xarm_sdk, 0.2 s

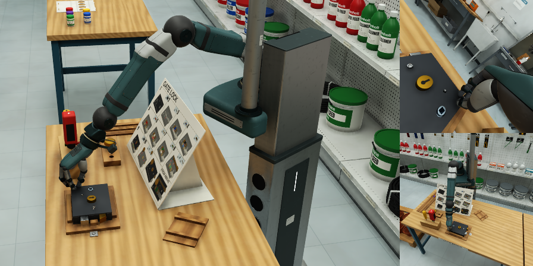R 212 669 58, 1 2 -100, 24 97 2, 4, tips 16 35 125, 24 52 126, 6 55 125. Base. Camera -1122 1404 1080, 63 -61 -48, -68 -73 3
arm.set_servo_cartesian([211.6, 669.0, 58.5, 179.1, 0.1, 166.1])
arm.set_gripper_position(34)
arm.move_thumb(16.3, 34.6, 124.9)
arm.move_index(23.6, 52.4, 125.9)
arm.move_middle(6.0, 54.5, 125.4)
base.move(0.0, 0.0, 0.0)

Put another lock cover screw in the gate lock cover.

arm.set_servo_cartesian([211.1, 671.5, 58.3, 179.1, 0.0, 166.1])
arm.set_gripper_position(29)
arm.move_thumb(16.5, 34.7, 124.9)
arm.move_index(24.1, 52.7, 126.6)
arm.move_middle(6.0, 54.8, 125.3)
base.move(-0.1, 0.0, 0.0)
